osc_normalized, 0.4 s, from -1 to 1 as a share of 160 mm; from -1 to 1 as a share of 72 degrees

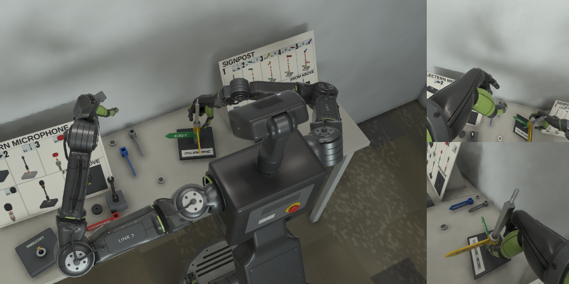R 452 -6 145, -18 33 -92, 87 50 1, 26, tips 15 19 124, 15 76 126, 7 43 72, -10 41 62, -21 39 58. L 383 320 497, 32 -70 -64, -91 -41 0, 25, tips 15 -19 125, 15 -74 126, 7 -43 74, -10 -41 66, -21 -39 60. Base. Camera -487 474 1590, 48 -28 -83, -44 -90 5

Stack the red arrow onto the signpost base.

[0.013, -0.016, 0.006, 0.000, 0.000, 0.000, 0.46, 0.000, 0.000, 0.000, 0.000, 0.000, 0.000, 0.000, -0.001, 0.007, 0.000, -0.001, 0.019, -0.003, 0.000, 0.008, 0.000, 0.000, 0.000, 0.000, 0.000, 0.000, 0.48, 0.000, 0.000, 0.000, 0.000, 0.000, 0.000, 0.000, 0.000, 0.000, 0.000, 0.000, 0.000, 0.000, 0.000, 0.000, 0.000, 0.000, 0.000]
